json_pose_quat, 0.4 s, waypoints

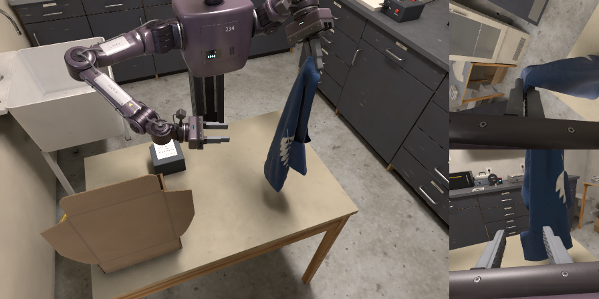R 505 -116 1059, 25 96 -9, 97 -25 -1, 50. L 621 88 1338, 71 -1 -71, -67 -32 -67, 3. Base. Camera 1176 -356 1759, -63 23 -74, 33 94 0
{"right": {"position": [0.505, -0.116, 1.059], "rotation": [0.415, -0.586, -0.448, -0.533], "gripper": 0.050}, "left": {"position": [0.621, 0.088, 1.338], "rotation": [0.220, -0.751, 0.539, -0.312], "gripper": 0.003}, "base": [0.000, 0.000, 0.000]}

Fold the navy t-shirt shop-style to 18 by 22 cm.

{"right": {"position": [0.505, -0.116, 1.058], "rotation": [0.414, -0.585, -0.449, -0.533]}, "left": {"position": [0.625, 0.082, 1.338], "rotation": [0.141, -0.822, 0.452, -0.317], "gripper": 0.000}}
